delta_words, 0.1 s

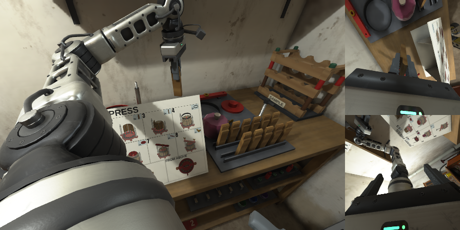R 75 249 33, -73 -11 67, -41 86 -30, 110. L 18 213 518, 12 99 9, -34 12 -93, 15. Base. Head 57 38. Camera 523, 0 61 79, 100 0 0

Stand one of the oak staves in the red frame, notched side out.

R right 0 L left 57 down 21 away 14 tipnear 2 ccw 19 close 15 B500500500
